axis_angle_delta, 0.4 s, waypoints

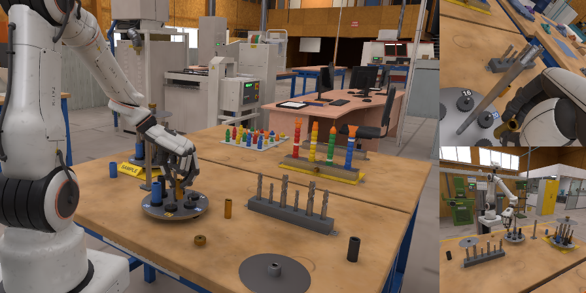R 522 -67 127, 1 -4 -100, 33 -94 4, 13, tips 21 48 176, 34 83 178, 8 81 178, -14 61 79, -31 59 72. Base. Camera -402 -498 539, 91 30 -28, 32 -95 3

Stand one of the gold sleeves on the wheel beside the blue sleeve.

position: -0.6 2.6 -0.3; rotation: 0.73 0.39 0.56 1.2; gripper: 0.1; thumb: 0.1 1.6 -0.5; index: -0.2 -0.9 -0.3; middle: 0.0 -0.7 -0.4; ring: 0.0 0.0 0.0; little: 0.1 0.0 0.0
base: 0.0 0.0 0.0
